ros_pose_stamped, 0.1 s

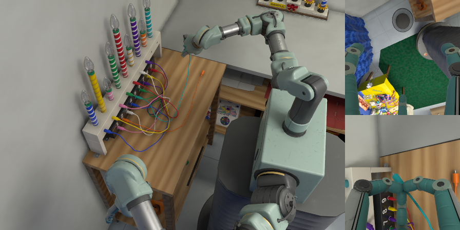R 485 -551 145, 44 -45 -78, -54 56 -63, 2, tips 0 -8 130, 9 4 132, -9 3 132. L 400 331 363, 0 0 -100, 0 -100 0, 142, tips 0 82 147, 71 -41 147, -71 -41 147. Base. Camera 192 618 1303, 18 -55 -82, -96 -27 -3
right_pose: {position: {x: 0.4855, y: -0.5510, z: 0.1454}, orientation: {x: -0.351, y: 0.875, z: -0.309, w: 0.128}}
right_gripper: {position: 0.0024}
right_thumb: {thumb_x: 0.0000, thumb_y: -0.0083, thumb_z: 0.1301}
right_index: {index_x: 0.0094, index_y: 0.0035, index_z: 0.1320}
right_middle: {middle_x: -0.0086, middle_y: 0.0031, middle_z: 0.1322}
left_pose: {position: {x: 0.4002, y: 0.3314, z: 0.3628}, orientation: {x: -1.000, y: 0.000, z: 0.001, w: 0.000}}
left_gripper: {position: 0.1421}
left_thumb: {thumb_x: 0.0000, thumb_y: 0.0820, thumb_z: 0.1466}
left_index: {index_x: 0.0711, index_y: -0.0410, index_z: 0.1465}
left_middle: {middle_x: -0.0711, middle_y: -0.0410, middle_z: 0.1465}
base: {forward: 0.0000, left: 0.0000, turn_left: 0.000}

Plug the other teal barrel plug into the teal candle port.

right_pose: {position: {x: 0.5225, y: -0.5531, z: 0.1561}, orientation: {x: -0.480, y: 0.802, z: -0.303, w: 0.183}}
right_gripper: {position: 0.0000}
right_thumb: {thumb_x: 0.0000, thumb_y: -0.0053, thumb_z: 0.1291}
right_index: {index_x: 0.0018, index_y: 0.0014, index_z: 0.1268}
right_middle: {middle_x: -0.0007, middle_y: 0.0009, middle_z: 0.1270}
left_pose: {position: {x: 0.4006, y: 0.3313, z: 0.3627}, orientation: {x: -1.000, y: 0.000, z: 0.001, w: 0.001}}
